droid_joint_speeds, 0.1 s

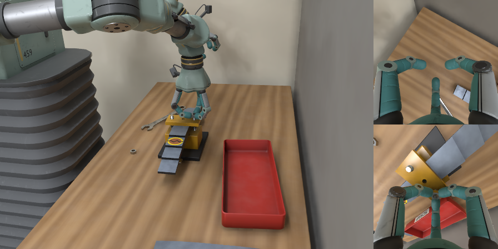R joints 99 -6 -117 75 -95 78 -147, 501 88 936, 0 -1 -100, 94 34 0, 13, tips 0 -15 132, 12 7 132, -12 7 131. L joints 93 75 -96 128 -158 95 -1, 497 419 1039, 57 25 -78, 75 -55 37, 41, tips 0 28 133, 25 -14 133, -25 -14 133. Torso joints 413. Base. Camera 698 -824 1368, -21 87 -44, 98 21 -4

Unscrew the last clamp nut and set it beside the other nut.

[0.05, 0.02, 0.02, 0.02, 0.03, 0.04, -0.02, 1.00, 0.000, 0.000, 0.000, 0.016, 0.015, 0.014, -0.014, 0.004, 0.008, 0.00, -0.01, 0.00, 0.00, 0.00, 0.01, 0.00, 0.71, 0.000, 0.000, 0.000, 0.000, 0.000, 0.000, 0.000, 0.000, 0.000, 0.000, 0.000, 0.000, 0.00]
